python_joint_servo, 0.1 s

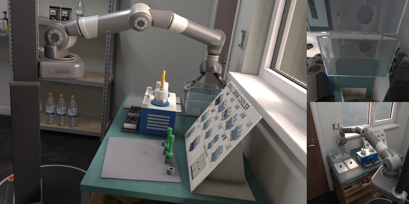R joints 29 66 32 45 -56 89 -6, 776 -216 118, 0 0 -100, 90 -43 0, 152, tips 0 -108 166, 30 105 169, 0 105 169, -30 105 168. Torso joints 730. Base. Camera -69 -1449 507, 39 87 -31, 92 -37 11
arm.servo_j([0.501, 1.149, 0.557, 0.787, -0.978, 1.557, -0.112])
arm.gripper.move(0.152)
arm.move_thumb(0.000, -0.108, 0.166)
arm.move_index(0.030, 0.105, 0.169)
arm.move_middle(0.000, 0.105, 0.169)
arm.move_ring(-0.030, 0.105, 0.168)
torso.move(0.730)
base.move(0.000, 0.000, 0.000)

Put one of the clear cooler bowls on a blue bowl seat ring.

arm.servo_j([0.523, 1.097, 0.565, 0.864, -0.965, 1.536, -0.087])
arm.move_thumb(0.000, -0.082, 0.179)
arm.move_index(0.030, 0.090, 0.176)
arm.move_middle(0.000, 0.094, 0.174)
arm.move_ring(-0.030, 0.092, 0.175)
